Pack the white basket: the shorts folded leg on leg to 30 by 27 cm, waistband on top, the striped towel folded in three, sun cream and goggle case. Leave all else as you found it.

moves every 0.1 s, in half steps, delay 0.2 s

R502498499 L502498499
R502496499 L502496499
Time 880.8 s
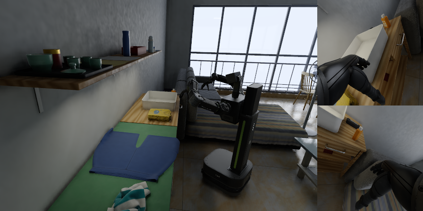C521 R650647790500600500429500570081t513490603i518589604m503589605r489590602l476588586e739626772 L573647692500600500571500430081t513510603i518411604m503410605r489410602l476412586e582622602

R502490499e498492501 L502490499e498492501
R502480499e498482501 L502480499e498482501
R502468499e498468501 L502468499e498468501
R502458499e498458501 L502458499e500458500
R500446497e497448500 L502446499e501448502
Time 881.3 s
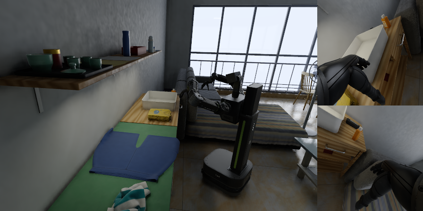C521 R650646790500600500429501570081t513490603i518589604m503589605r489590602l476588586e739625772 L573646693500600500571500430081t513510603i518411604m503410605r489410602l476412586e582621603

R500436497e496442498 L502436499e501442502
R500430497e494440499 L502432499e501440504
R502434499e497442500 L502434499e500442503
R502438499e498444501 L502440499e500444503
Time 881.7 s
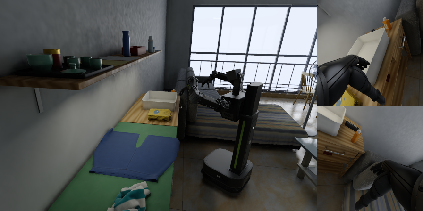C521 R650638790500600500429501570081t513490603i518589604m503589605r489590602l476588586e739618772 L573638693500600500571500430081t513510603i518411604m503410605r489410602l476412586e582614603

R502442499e498444501 L502442499e498444501
R502442499e498442501 L502442499e498442501
R502440499e500440500 L500440497e500440500
R502438499e500440500 L500438497e500440500
